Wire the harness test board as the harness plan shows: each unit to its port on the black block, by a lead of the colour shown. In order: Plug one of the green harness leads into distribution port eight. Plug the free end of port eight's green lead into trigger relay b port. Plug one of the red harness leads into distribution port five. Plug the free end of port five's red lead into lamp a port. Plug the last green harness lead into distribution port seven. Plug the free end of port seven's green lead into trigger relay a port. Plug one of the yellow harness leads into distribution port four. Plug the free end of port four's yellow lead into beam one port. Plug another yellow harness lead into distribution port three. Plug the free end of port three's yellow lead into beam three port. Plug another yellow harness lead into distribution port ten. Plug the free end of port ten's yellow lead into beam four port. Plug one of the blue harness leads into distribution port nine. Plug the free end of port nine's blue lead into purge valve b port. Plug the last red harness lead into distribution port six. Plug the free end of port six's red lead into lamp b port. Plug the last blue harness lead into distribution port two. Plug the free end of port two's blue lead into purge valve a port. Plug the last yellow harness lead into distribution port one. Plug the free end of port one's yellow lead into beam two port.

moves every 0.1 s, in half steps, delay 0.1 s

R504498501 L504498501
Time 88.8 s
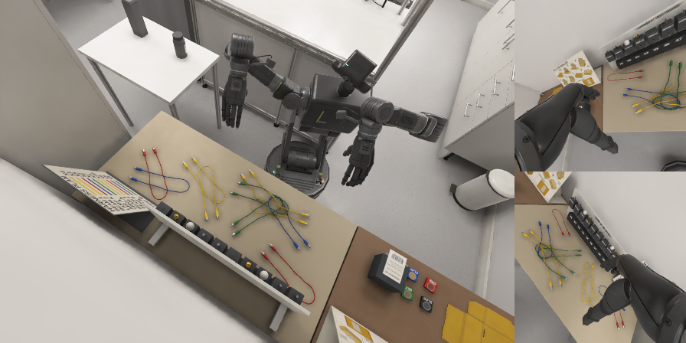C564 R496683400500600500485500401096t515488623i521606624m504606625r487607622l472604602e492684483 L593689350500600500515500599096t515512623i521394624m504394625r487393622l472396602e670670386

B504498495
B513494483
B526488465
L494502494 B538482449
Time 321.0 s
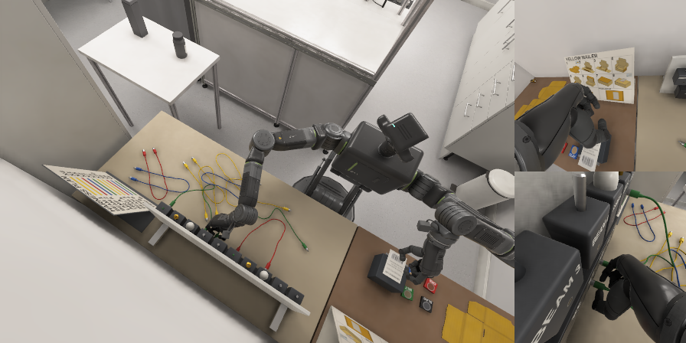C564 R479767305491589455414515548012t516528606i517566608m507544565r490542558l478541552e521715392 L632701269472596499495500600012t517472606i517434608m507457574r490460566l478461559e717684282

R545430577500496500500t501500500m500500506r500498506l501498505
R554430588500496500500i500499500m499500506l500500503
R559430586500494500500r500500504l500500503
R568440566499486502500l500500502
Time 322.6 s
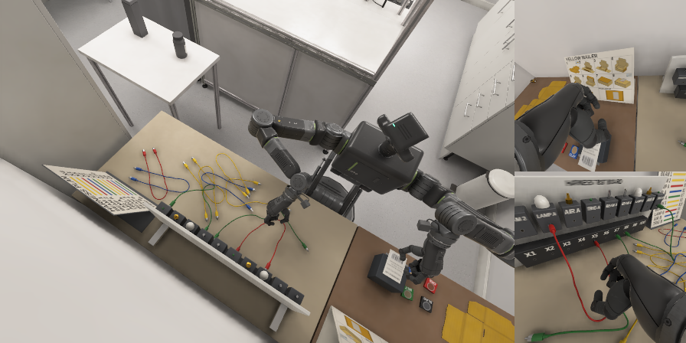C564 R547757313518586452404504473012t517528606i517566608m506544574r490540566l478539560e520712409 L632701269472596499495500600012t517472606i517434608m507457574r490460566l478461559e717684282

R608528468496458505500
R602540463494460504500
R588550460494466504500
R560554466497476503500
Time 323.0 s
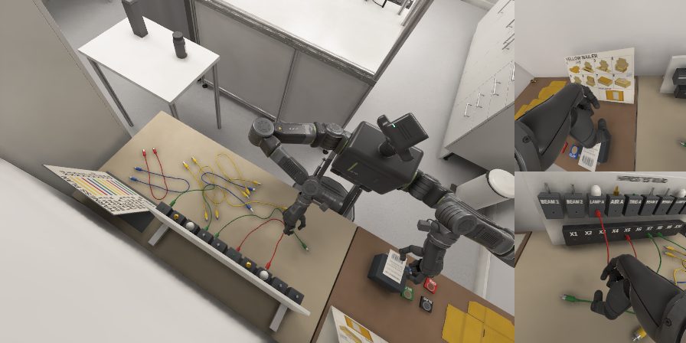C564 R566764306527585455414500449012t517528606i517566608m506544574r490540566l478539560e521714397 L632701269472596499495500600012t517472606i517434608m507457574r490460566l478461559e717684282

R536548474497486501500
R516530484
R506512494498498499500
hold
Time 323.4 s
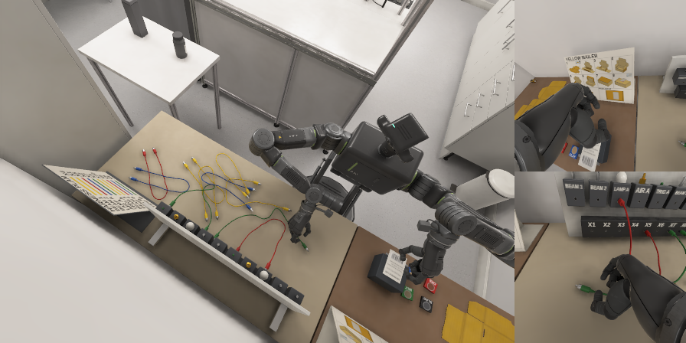C564 R571771302529585456418499443012t517528606i517566608m506544574r490540566l478539560e521717391 L632701269472596499495500600012t517472606i517434608m507457574r490460566l478461559e717684282

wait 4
R499498502
hold
hold
hold
R507512492
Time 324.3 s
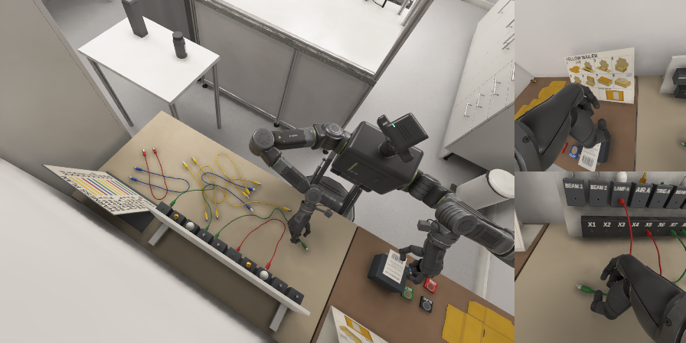C564 R571771302529585456418499443012t517528606i517566608m506544574r490540566l478539560e521718391 L632701269472596499495500600012t517472606i517434608m507457574r490460566l478461559e717684282

R515524480500502500500e509506463
R521536471
R520538473503502499500
R515536480
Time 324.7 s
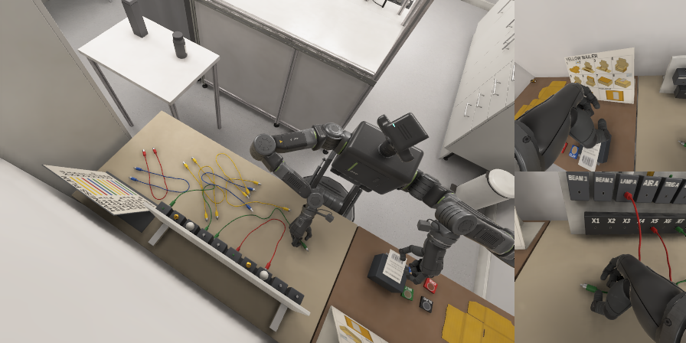C564 R574777297529585456417500444012t517528606i517566608m506544574r490540566l478539560e523720384 L632701269472596499495500600012t517472606i517434608m507457574r490460566l478461559e717684282

R508530488500502500500
R504518495
hold
hold
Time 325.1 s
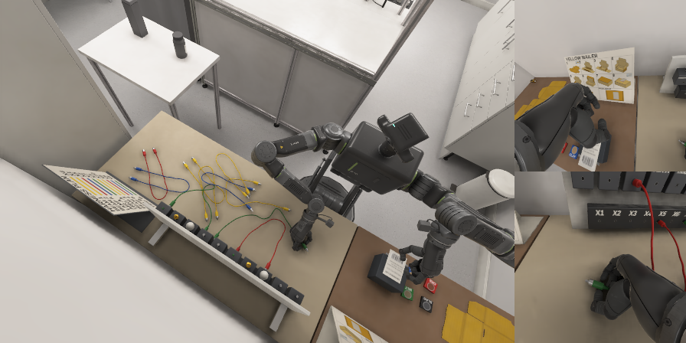C564 R575782296529585456417500445012t517528606i517566608m506544574r490540566l478539560e524723380 L632701269472596499495500600012t517472606i517434608m507457574r490460566l478461559e717684282

hold
hold
Rt501505500i501494500
hold
hold
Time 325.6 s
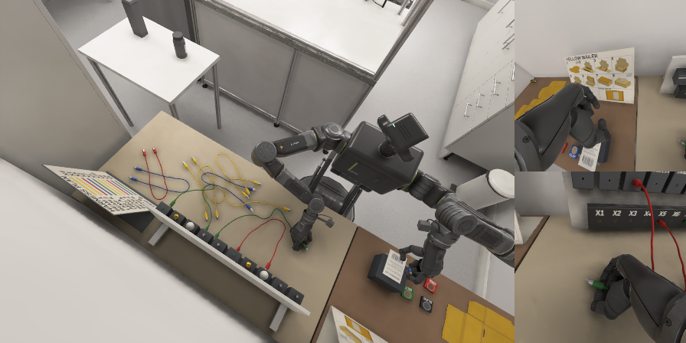C564 R575782296529585456417500445008t517530606i518564608m506544574r490540566l478539560e524723380 L632701269472596499495500600012t517472606i517434608m507457574r490460566l478461559e717684282

Ri501494500
hold
Rt500498500i500499499
Rt500507496i501492495m500500499r500500499l501501498
